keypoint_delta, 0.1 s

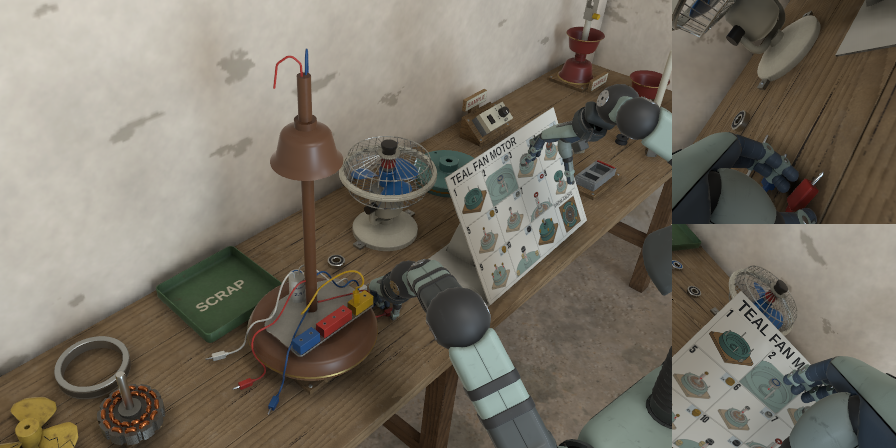R 417 747 1136, 0 100 0, -60 0 80, 81, tips 13 -10 103, 18 89 104, 3 90 105, -11 90 102. L 109 1047 1047, 4 100 2, 43 0 -90, 25, tips 13 -21 104, 19 -59 105, 6 -59 105, -9 -34 55. Camera 1060, 0 61 79, 100 0 0

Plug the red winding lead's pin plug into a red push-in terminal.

R500500500500500499500500499 L500503500498501504502501496t501495499i500502499m500503500r500499500
